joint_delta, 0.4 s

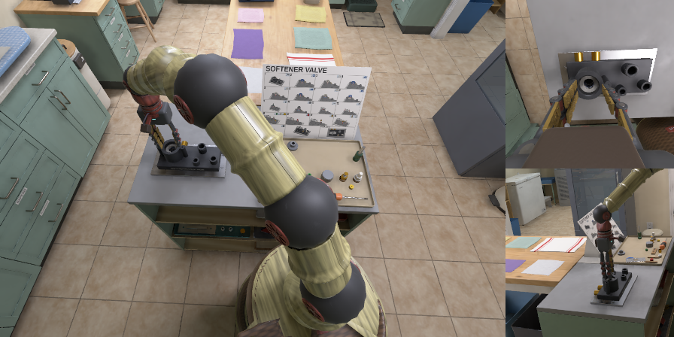R joints -24 34 18 71 0 57 45, 670 290 132, -1 0 -100, -36 -93 0, 54. Torso joints 266. Camera 45 175 861, 49 -17 -86, -32 -95 1

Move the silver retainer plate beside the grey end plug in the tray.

R548398534607495457428500
